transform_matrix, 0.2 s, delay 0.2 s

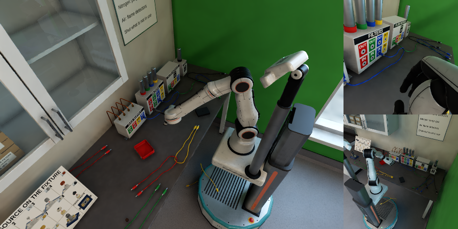R 572 78 964, 37 5 -93, 15 -99 1, 9, tips 24 45 155, 25 89 157, 9 62 106, -14 57 94, -30 56 85. Base. Camera -9 833 2049, 39 -55 -73, -86 -51 -7
matrix: 0.917 0.148 0.371 0.572 0.140 -0.989 0.049 0.078 0.374 0.007 -0.927 0.964; gripper: 0.009; thumb: 0.024 0.045 0.155; index: 0.025 0.089 0.157; middle: 0.009 0.062 0.106; ring: -0.014 0.057 0.094; little: -0.030 0.056 0.085
base: 0.000 0.000 0.000

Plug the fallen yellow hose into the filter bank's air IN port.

matrix: 0.917 0.147 0.370 0.572 0.139 -0.989 0.048 0.079 0.373 0.007 -0.928 0.964; index: 0.025 0.089 0.156; ring: -0.014 0.057 0.093; little: -0.030 0.056 0.084
base: -0.014 0.000 0.000
